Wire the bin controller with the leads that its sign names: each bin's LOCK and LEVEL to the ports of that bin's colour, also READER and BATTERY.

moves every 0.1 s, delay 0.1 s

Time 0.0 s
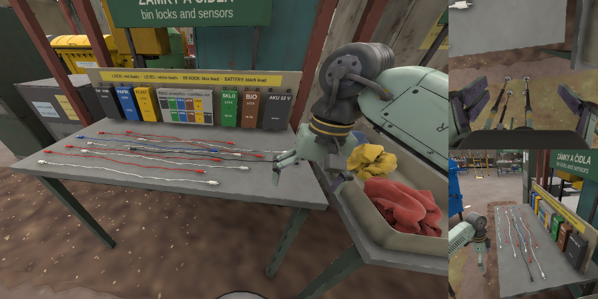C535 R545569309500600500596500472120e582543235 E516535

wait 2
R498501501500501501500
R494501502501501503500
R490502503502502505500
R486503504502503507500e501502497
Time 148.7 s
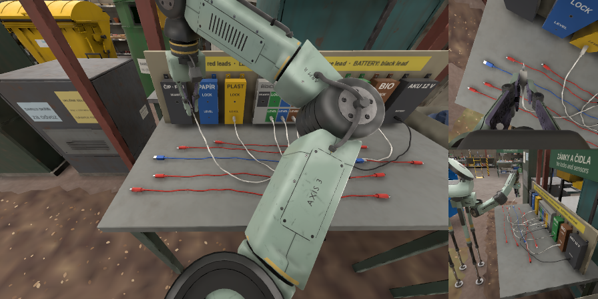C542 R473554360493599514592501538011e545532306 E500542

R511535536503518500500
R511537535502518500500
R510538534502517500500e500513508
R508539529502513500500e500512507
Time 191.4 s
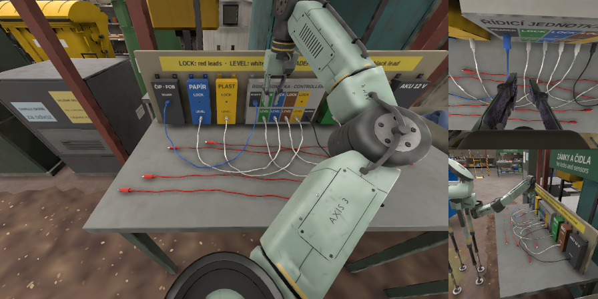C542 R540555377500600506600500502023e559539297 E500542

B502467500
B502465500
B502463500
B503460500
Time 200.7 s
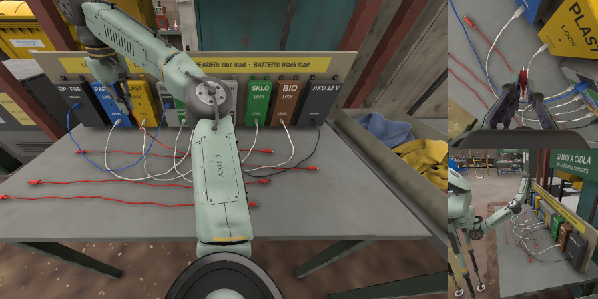C542 R418556369495600505567500574011e489537325 E500542

R545487507499518500500e533492496
R546491507499518500500e534494496
R548495508500519500500e536496495
R549498508500519499500e536498493
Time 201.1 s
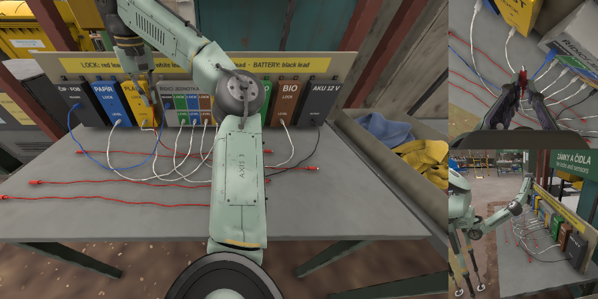C542 R438552372496600506585500553011e504533323 E500542

R549499508499518499500e534499492
R549500508499518500500e533499491
R548502508500518500500e532500490
R547506508500518499500e531502490
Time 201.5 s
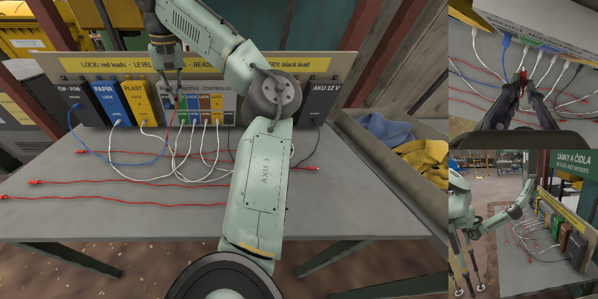C542 R460551375498600507596500527011e520532319 E500542

R542511508500517500500e528505492
R533519510500514500500e524509495
R525524511500510499500e518511498
R513524512499505499500e509511502
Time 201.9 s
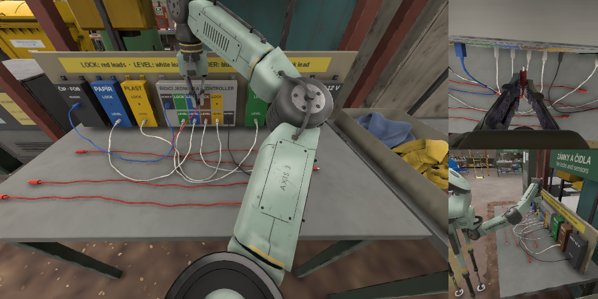C542 R477558379500600508600500503011e532535315 E500542

R503519512500502500500
R500511510
R500504507
R500501505
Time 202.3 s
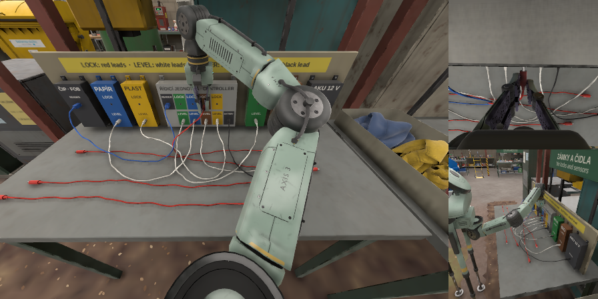C542 R479565383500600507600500500011e534539317 E500542

hold
R500500501
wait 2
R500500503
R499500505
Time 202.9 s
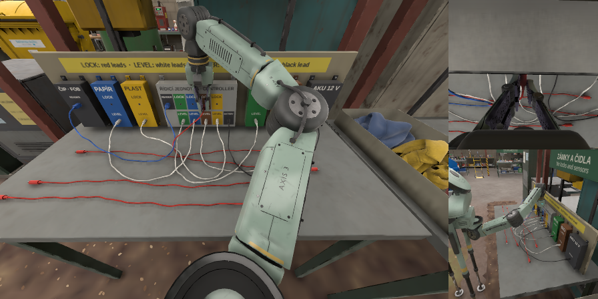C542 R479565384500600507600500500011e534539317 E500542

R499500506
R500500506
R500500506
R500500506501500500500
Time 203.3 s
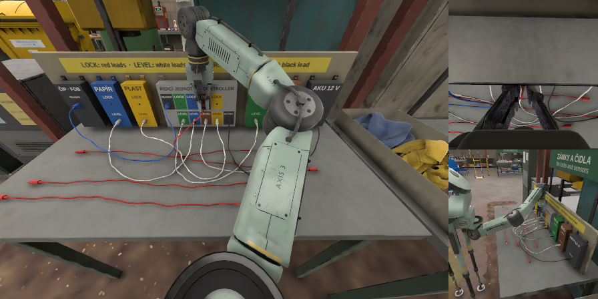C542 R479565387500600507600500500011e532540318 E500542

R500500507502500500500
R500500508
R500500509
R500500508
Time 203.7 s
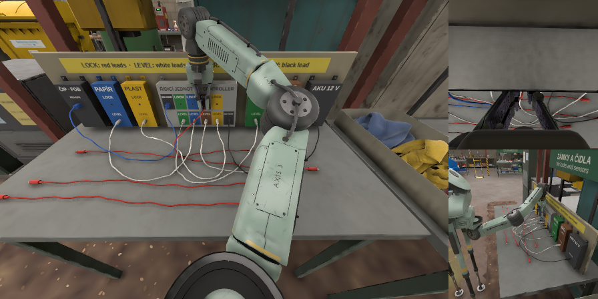C542 R479565388500600507600500500011e530540319 E500542

R500500507
R500500507503500501500
hold
hold
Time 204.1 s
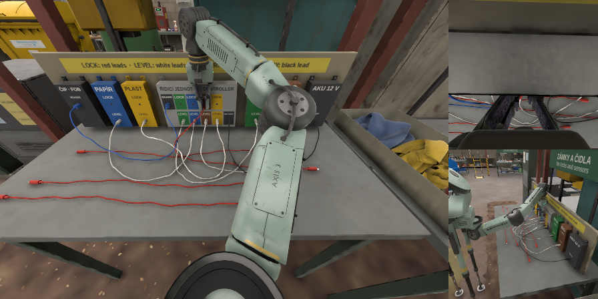C542 R479565389500600506600500501011e530540320 E500542

R500500503502501500500
R500500500501501500510
R500500499501500500509
hold
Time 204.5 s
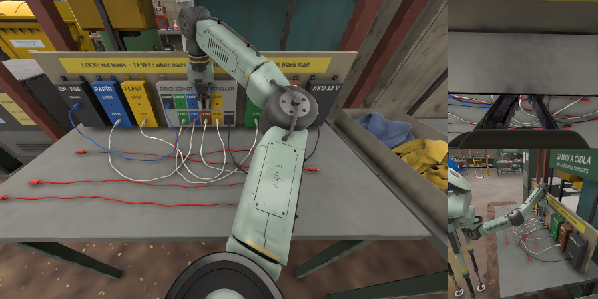C542 R479565389500600507600500500013e530540319 E500542

hold
R500499500
R500496498
R500492494
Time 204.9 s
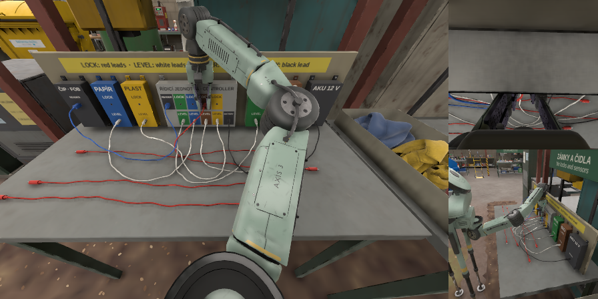C542 R479565388500600507600500500021e531540319 E500542

R501486485e505490492
R504482477500502500500e511487487
R512483473500505500500e519490484
R521488473499509501500e525493481
